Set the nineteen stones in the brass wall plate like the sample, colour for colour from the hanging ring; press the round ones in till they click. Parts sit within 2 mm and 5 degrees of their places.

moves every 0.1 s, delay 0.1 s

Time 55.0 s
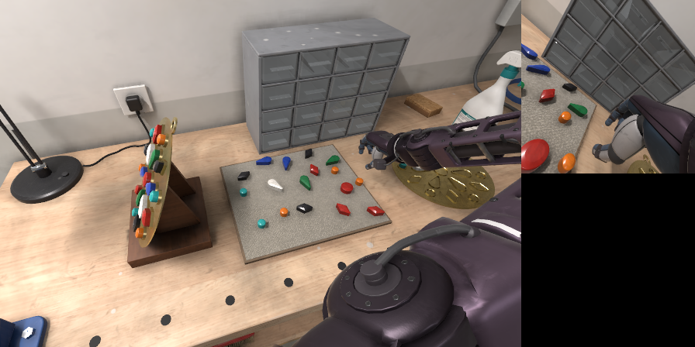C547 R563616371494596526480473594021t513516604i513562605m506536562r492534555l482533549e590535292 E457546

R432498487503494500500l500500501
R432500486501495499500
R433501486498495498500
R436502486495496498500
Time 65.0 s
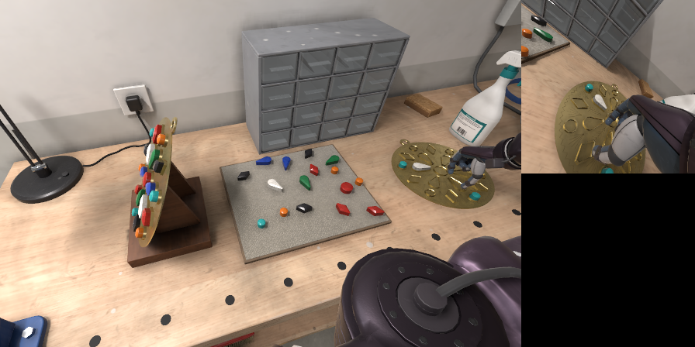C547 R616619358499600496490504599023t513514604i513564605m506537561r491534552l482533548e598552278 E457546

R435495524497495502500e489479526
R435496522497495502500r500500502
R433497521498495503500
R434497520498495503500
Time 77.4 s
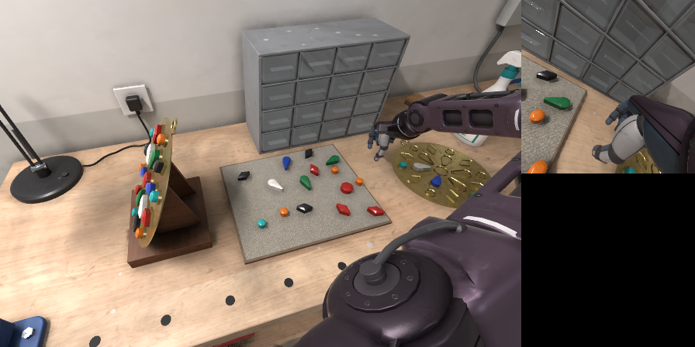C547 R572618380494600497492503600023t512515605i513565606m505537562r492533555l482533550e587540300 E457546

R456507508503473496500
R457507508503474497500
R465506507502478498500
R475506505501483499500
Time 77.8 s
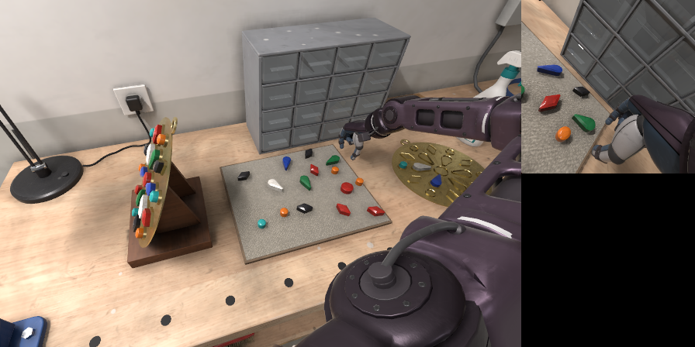C547 R556621383499600500457500591023t512515605i513565606m505537562r492533555l482533550e585547304 E457546

R486504502500489499500
R493502501500493500500
hold
hold
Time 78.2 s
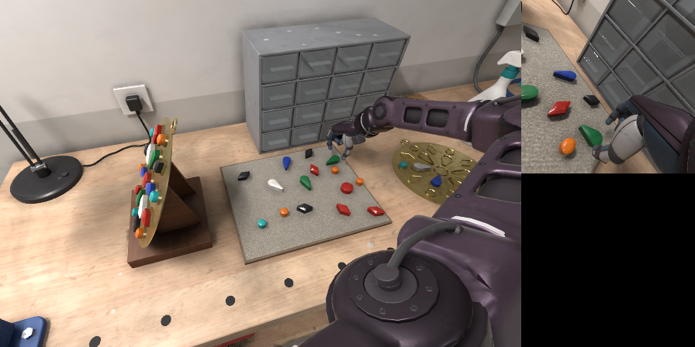C547 R551622385500600500445500583023t512515605i513565606m505537562r492533555l482533550e583551308 E457546

hold
R499505498500501499500t500505500i500494500
R500511498500502499500
R499514498t500505500i500494500
R499512499t500505500i500494500
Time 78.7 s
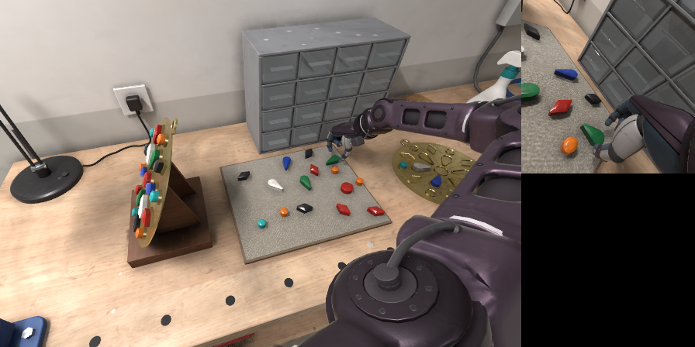C547 R551624384500600500445500584018t512518605i513561606m505537562r492533555l482533550e583552308 E457546

R499507499t500504500i500494500
Rt500505500i500494500
Rt500502500i500493500
Rt501505499i501494498
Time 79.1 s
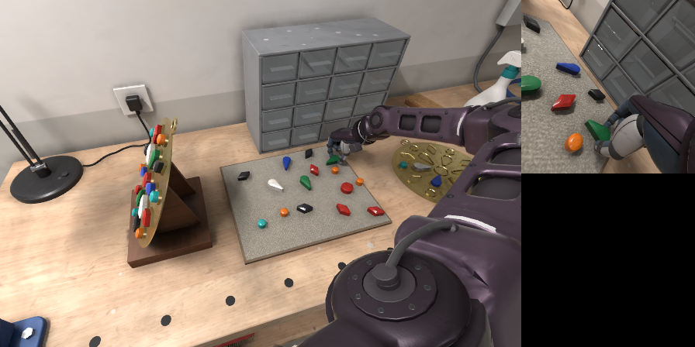C547 R552628384500600500446500584012t512522605i513555606m505537562r492533555l482533550e582553309 E457546

Rt501510497i502488496m500500497r500500498l500500498
Rt502516495i503485494
Rt501516495i502486495r500500497l501500498
Rt501517495i502485495m500500497l501500498
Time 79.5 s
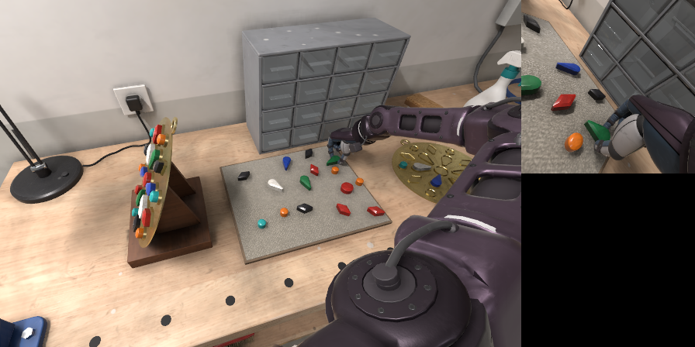C547 R552628384500600500446500584010t513522605i513553605m505537560r492533554l482533549e582553309 E457546

Rr500500498
Rt501516496m500500497r500500498l500500498
hold
R498499500m500500497r500500498l500500498
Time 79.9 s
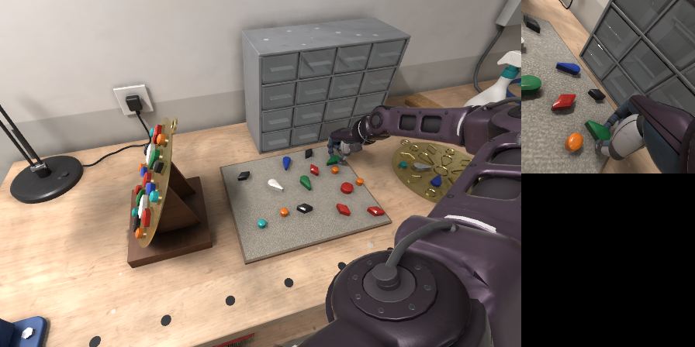C547 R552628384500600500446500584010t512523604i513553605m506537557r492533551l482533547e582553309 E457546

R497499500
Rm500500498r500500498l500500498
Rm500500498r500501498
hold
hold
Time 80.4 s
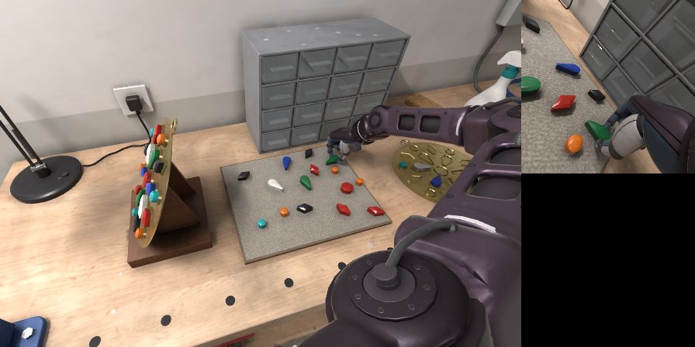C547 R551628384500600500446500584010t512523605i513553605m506537554r492534549l482533544e582553309 E457546

R499490499
R501481498500501500500m500501499r499501499l500501499
R510478495499508501500
R521482491498515501500
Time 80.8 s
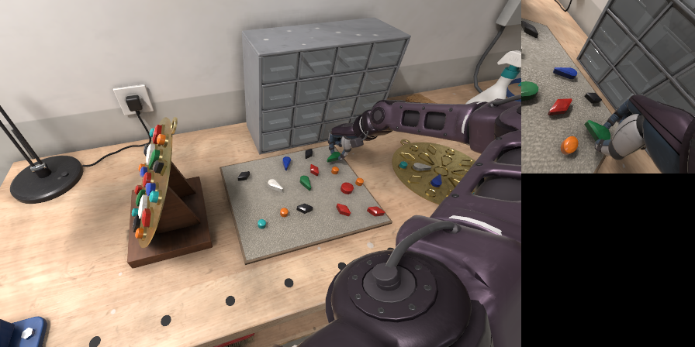C547 R552623384500600500447500585010t512523605i513553605m506538553r492535548l482534544e583551308 E457546

R536486489497523502500
R546489487496527502500
R551492486496530502500r500501499l500501500
R550494487496530501500
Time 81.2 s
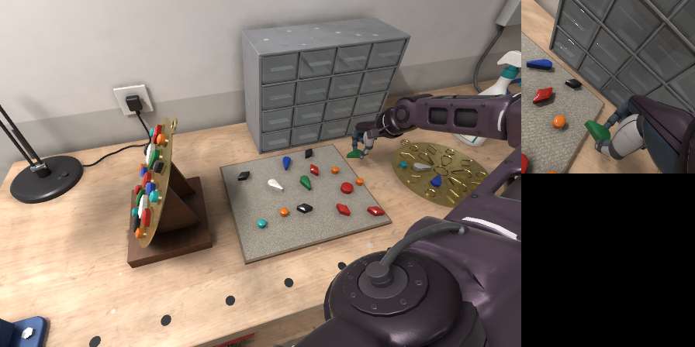C547 R567618380497600496476503597010t512523605i513553605m506538552r491535547l482534543e587544302 E457546

R548495488496530500500
R546497489497529499500
R544498489497529499500
R544499489498530498500
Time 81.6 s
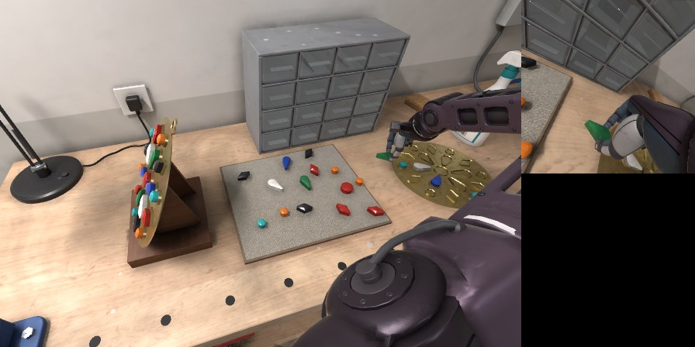C547 R586617375494600493516508598010t512523605i513553605m506538552r491536547l481535543e587537298 E457546

R543499489498530497500
R541500488499530497500
R541502487499530497500e497500505
R542504486500531496500e497503506
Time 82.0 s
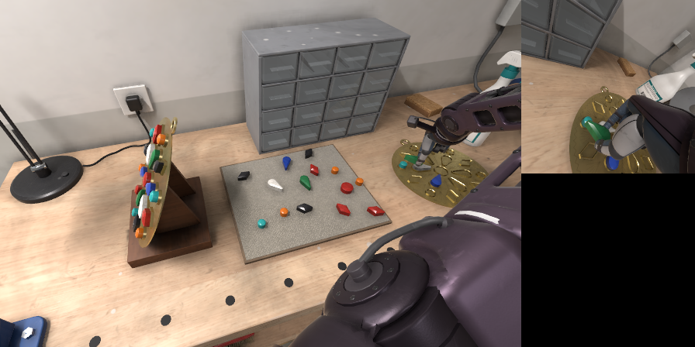C547 R604617371494600493555509583010t512523605i513553605m506538552r491536547l481535543e585532299 E457546

R543505484501532495500
R542506482502531495500
R539508481503528496500
R533510482503524496500
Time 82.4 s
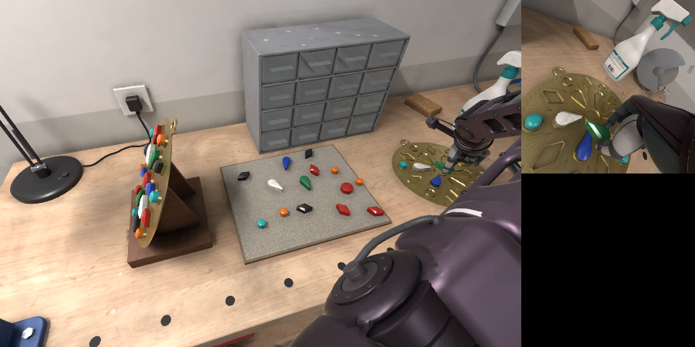C547 R621619364497600497585504553010t512523605i513553605m506538552r491536547l481535543e584533301 E457546

R523510486502517497500
R514507491501511498500
R506504496
R501501498
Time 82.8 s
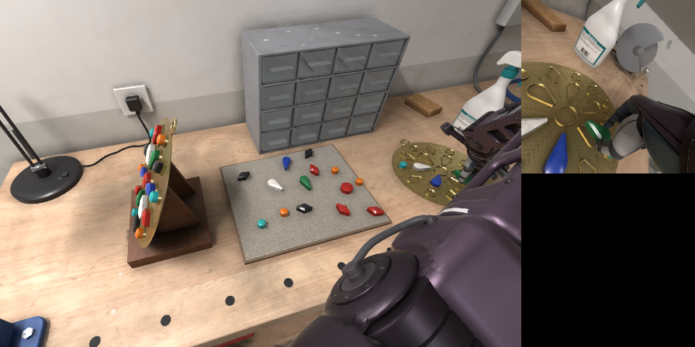C547 R630623360499600500594501534010t512523605i513553605m506538552r491536547l481535543e584537303 E457546

R499499499500500499500
R498499499
hold
hold
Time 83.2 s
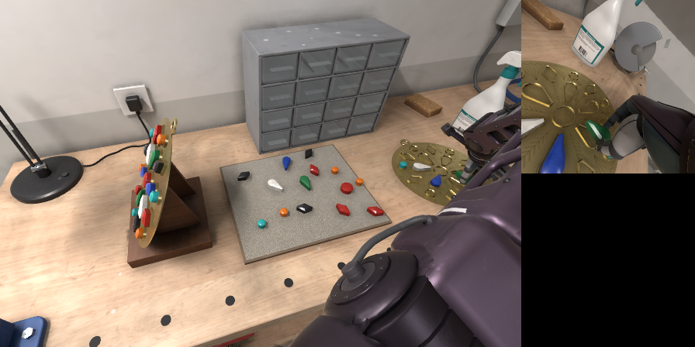C547 R631623359500600500594500533010t512523605i513553605m506538552r491536547l481535543e584537303 E457546

R498501500
R498503501
R498508501
R499512500500500501500
R499512499
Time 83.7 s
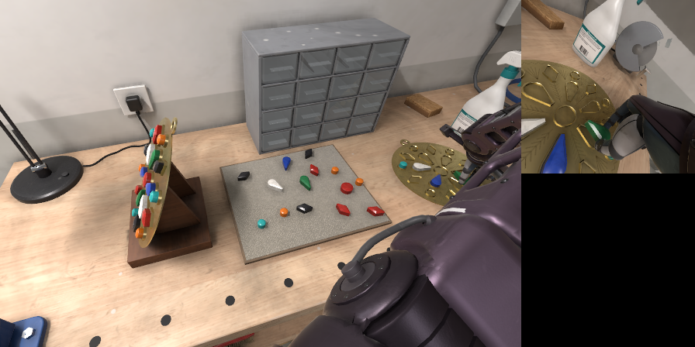C547 R631625360500600500594500533010t512523605i513553605m506538552r491536547l481535543e584539304 E457546

R499509499
R498505498
hold
R498500500
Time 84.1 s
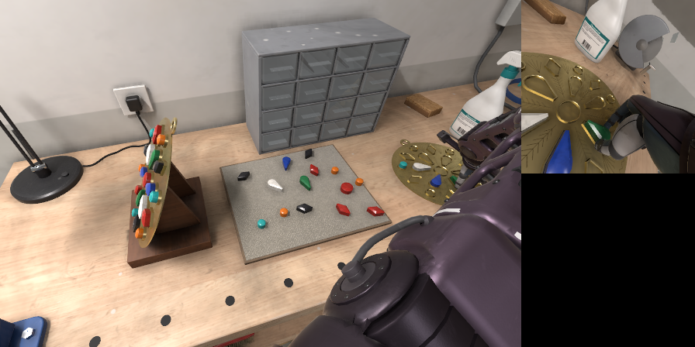C547 R631629360499600500594501533010t512523605i513553605m506538552r491536547l481535543e583541305 E457546

R497500502
R498501501
R498502499
hold
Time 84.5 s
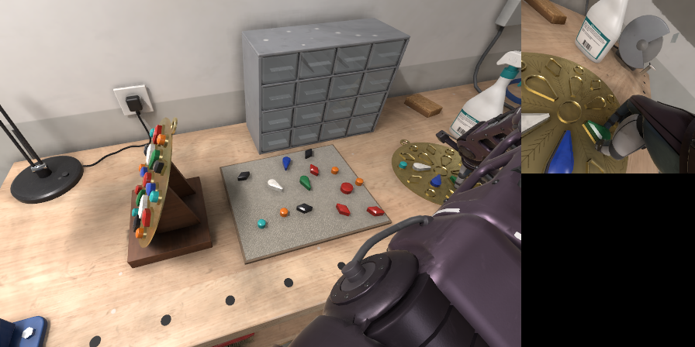C547 R630629360499600500594501533010t512523605i513553605m506538552r491536547l481535543e583542306 E457546

hold
R499500499t501512497i502488497
R499499499t501504499i501496499
Rt500499500i500501500
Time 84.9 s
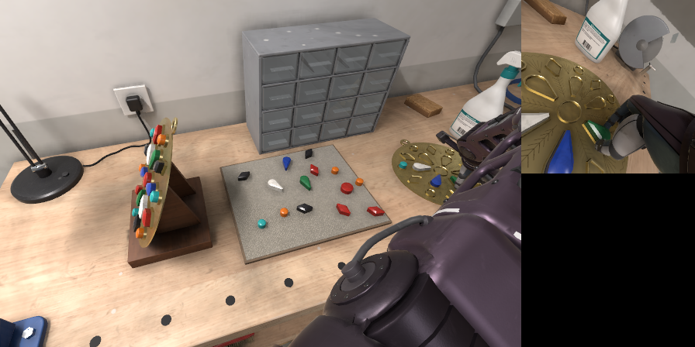C547 R631629360500600500594500533010t512523605i513553606m506538552r491536547l481535543e583542306 E457546

R498497499t500497500i500503500
R498491499t500495500i500505500
R496483499500499500500t500493500i500509500m500499504r500500503l501498502
R485479501500493500500t501496500i500506500m500498506r500499503l500499502
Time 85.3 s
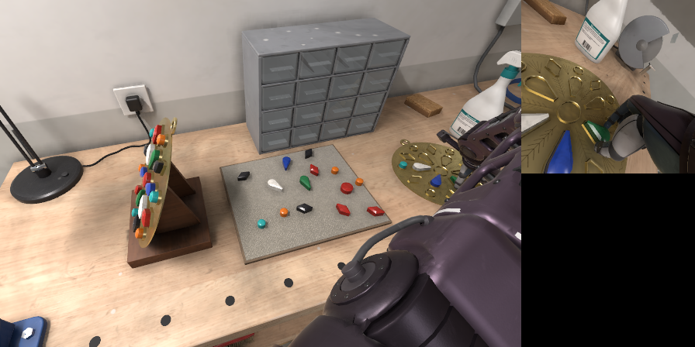C547 R630628360499600500594501533015t512520605i513557606m506538552r491536547l481535543e583541305 E457546

R471478503500486500500m500499507r500498506l500498505
R454482505500480500500m500500506r500499503l500499503
R442487506500478501500
R436492506500475502500r500500502l501500501
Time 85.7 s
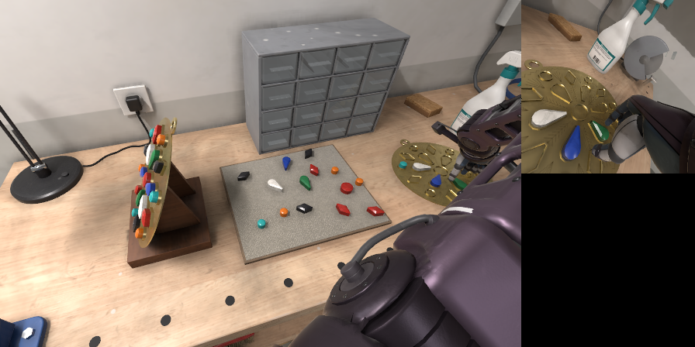C547 R621620361500600500588500548021t513516605i513562606m506537560r491534552l481533547e583531301 E457546

R436495505500473502500t500501500m500500501l501500501
R438498502500471501500
R439501500500470501500r500500502l500500501
R438504499500470500500l500500502
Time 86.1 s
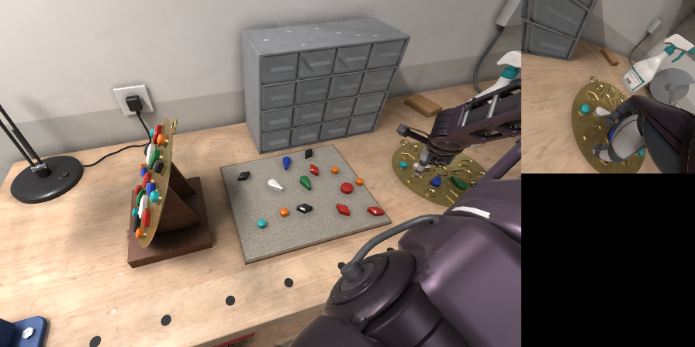C547 R597618363499600499565501576021t513516605i513562606m506537562r491534554l482533548e583525298 E457546

R438507498501472500500
R441509498501475500500
R450509499501479500500
R466508499500485500500
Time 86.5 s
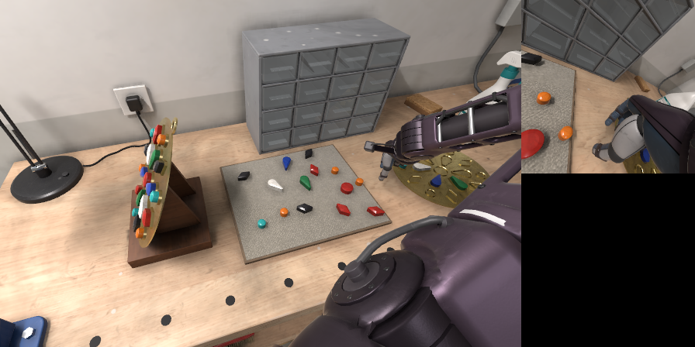C547 R573620363500600500532500595020t513517605i513562606m506537562r491534555l482533550e584527297 E457546

R479506499500489500500
R491504499
hold
hold
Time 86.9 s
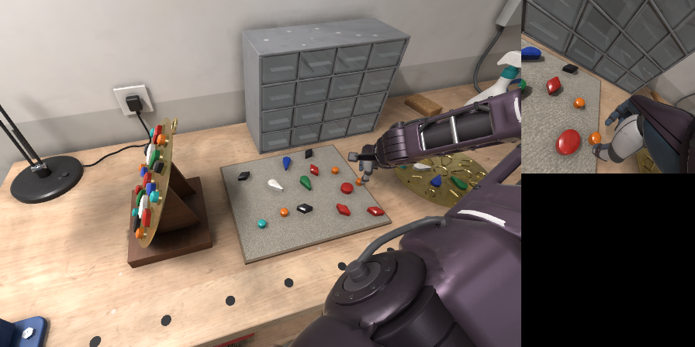C547 R563622363500600500516500599020t513517605i513562606m506537562r491534555l482533550e584530299 E457546

hold
hold
hold
R500500500
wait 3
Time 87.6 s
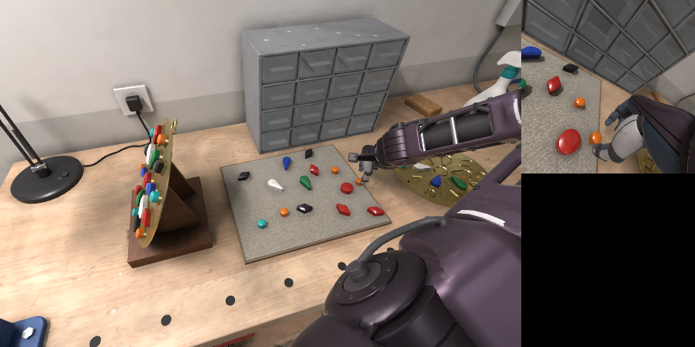C547 R564623363500600500516500599020t513517605i513562606m506537562r491534555l482533550e584530299 E457546

R499505500t500506500i500493500
R499510500
R499512500i500493500
R498511500t499505500i500493500
R498506499t499505500i500493500
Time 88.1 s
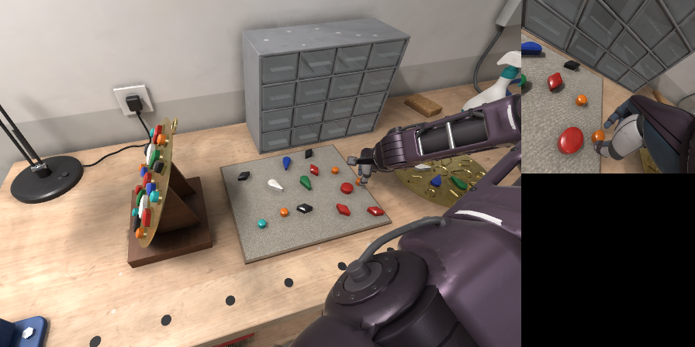C547 R564626363500600500516500599012t513522605i513556606m506537562r491534555l482533550e585533300 E457546

Rt500505500i501493500
R499500499t501502499i501496499
Rt501507498i502490497r500500499l500500499
Rt501513496i502486495m500500497r500500497l501500498
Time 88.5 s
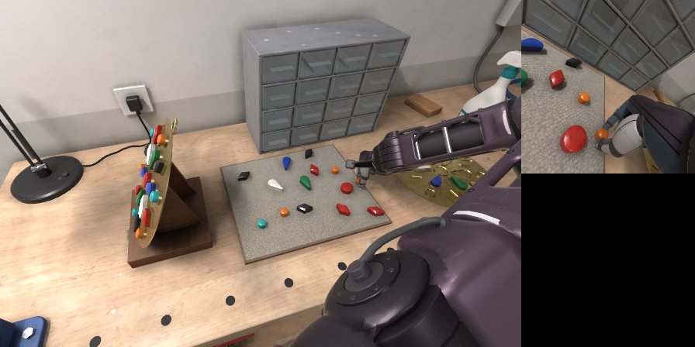C547 R563627363500600500516500599008t512524605i513552607m506537562r491534555l482533550e585534301 E457546

Rt501517495i502484494
Rl501500498
Rt502517495i503484494m500500497r500500498l501500498
Rr500500498
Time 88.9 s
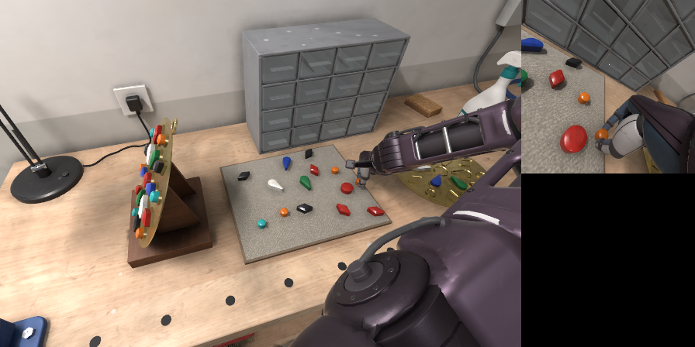C547 R563628363500600500516500599006t512525605i513551606m506537559r492534553l483533548e585534301 E457546

R499495500m500500497r500500498l500500498
R499487500
R510480498m500500497r500500498l500500498
R528478496501500500500
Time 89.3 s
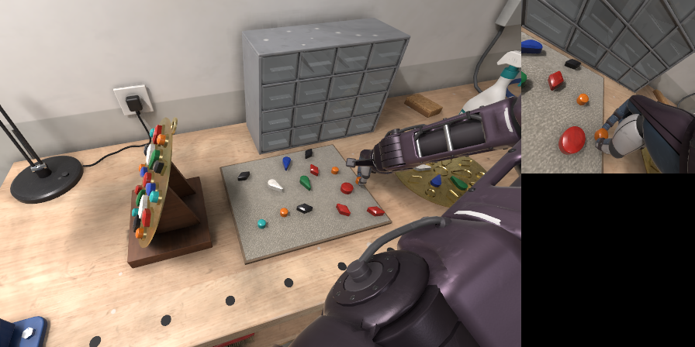C547 R563626363500600500516500599006t512525605i514551606m506537556r492534551l482533546e585533300 E457546

R547481494502499501500
R558487493503497501500m500501498r500501498l500501499
R563493492502495500500
R562500490500493499500
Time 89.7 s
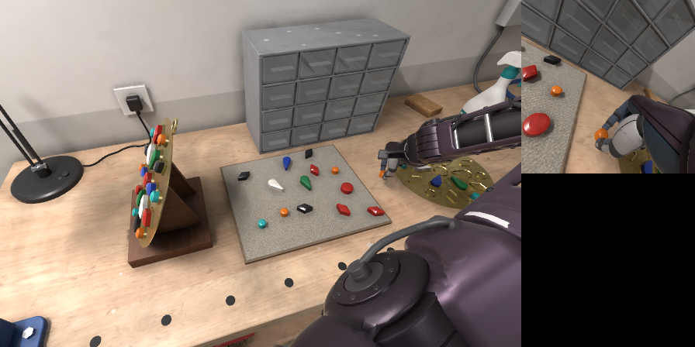C547 R579619361499600502514498599006t512525605i514551606m506537554r492534549l482533544e586526293 E457546

R555505489498492499500
R547510488498492499500
R535511490498493499500r500501499l500501499
R522510493499495499500
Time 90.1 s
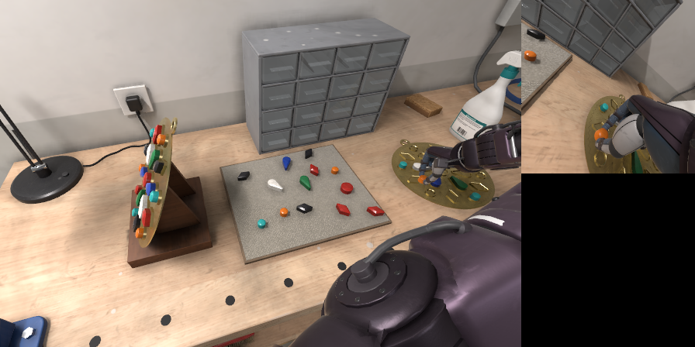C547 R602620357499600501504499600007t512525605i514551606m506538553r492535548l482534544e589528290 E457546

R511507496499497499500
hold
hold
hold
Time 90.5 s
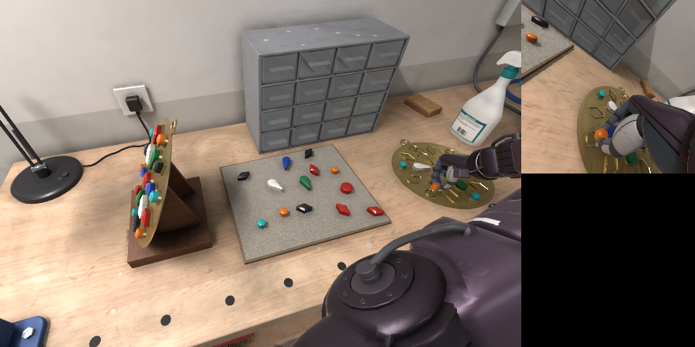C547 R609623355500600500499500600007t512525605i514551606m506538553r492535547l482535543e590532290 E457546

hold
R499505500
R499510500t503517495r499501500
R498511501
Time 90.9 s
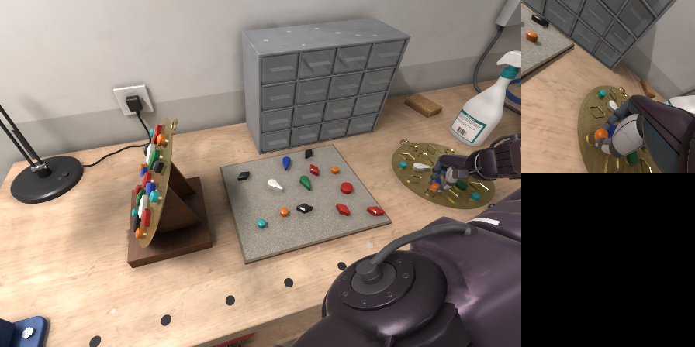C547 R609625355500600500499500600007t512525605i514551606m506538553r492535547l482535543e590533290 E457546

R498509500
R498506500501500499500
R499504500
R499502500
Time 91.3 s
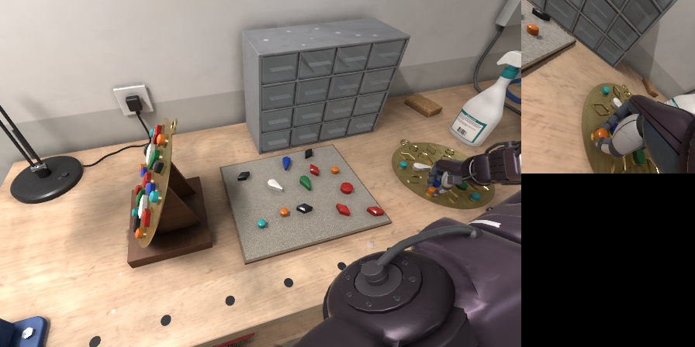C547 R608628355500600500499500600007t513525605i514551606m506538553r491536547l482535543e591536290 E457546

hold
hold
R499499500t502512496i501488496
R499498500t500504499i500496499
Rt500499500i500501500
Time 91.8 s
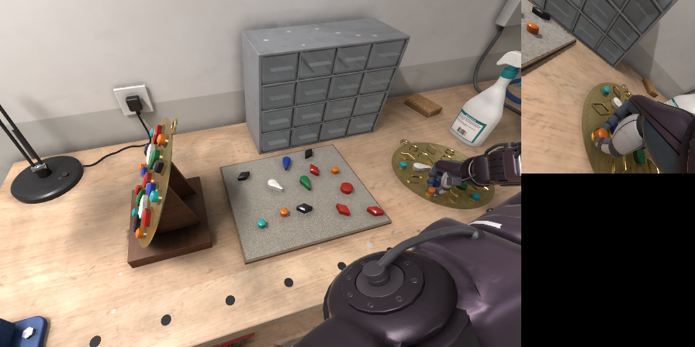C547 R608629355501600501499499600007t513525605i513551606m506538553r491536547l482535543e592537290 E457546

R498497500t500497500i501503500
R498491500t500495500i500505500
R496483499t500489499i500513499m500499504r500498502l500500502
R485479494t499492499i499510499m500498506r500499502l500499503
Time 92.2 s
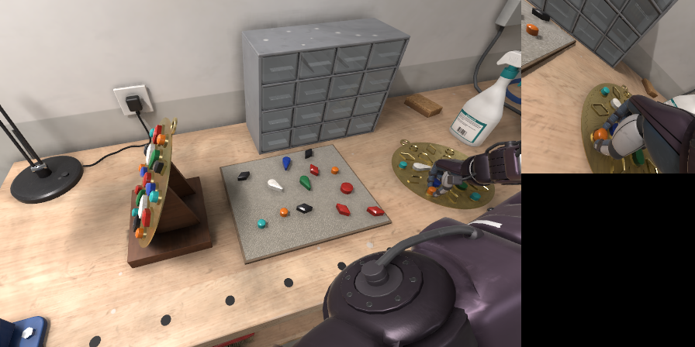C547 R608627355501600501499499600011t513522605i514554606m506538553r491536547l482535543e591535290 E457546

R471479489500500501500t499496500m499499507r500498506l501498505
R456484484m499500505l500499503
R446490480500499502500m500500504r500500503l500500503
R441497477500498502500t500501500m500500503r500500502l500500501
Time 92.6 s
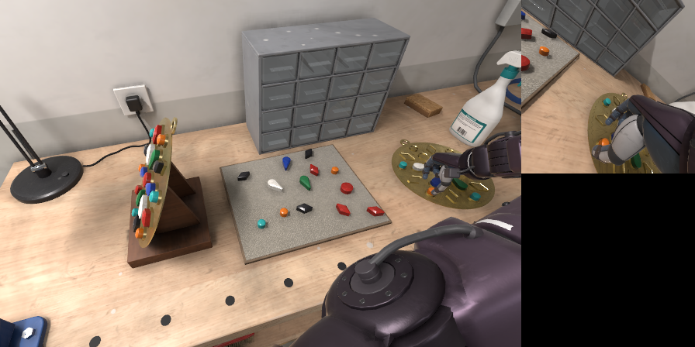C547 R599620352500600501499499600023t513515605i513564605m505536559r491534552l482533547e590526285 E457546

R441501476500497501500l501500501
R445505478499495500500r500500502l501500501
R452507481499493499500
R465509487499494499500i500499500l500500501
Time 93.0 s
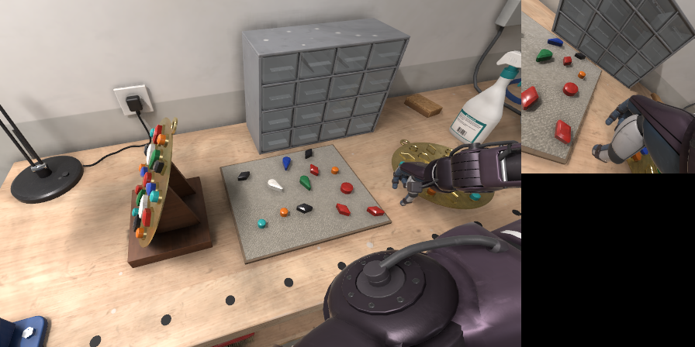C547 R577619343499600501496499600022t513515605i513564605m505536562r491534554l482533549e593526277 E457546

R479508492500495500500e501507504
R490505496e499502505
Re499500503
R498500500499500500500
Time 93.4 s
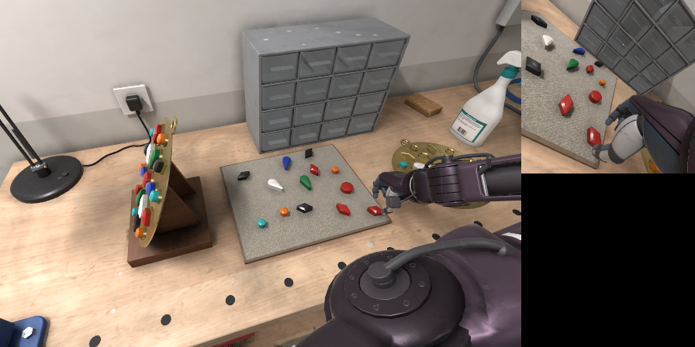C547 R567622339500600501489499599022t513516605i513563605m505536562r491534555l482533550e594529277 E457546

hold
hold
hold
R499505500500501500500t500505500i500496500
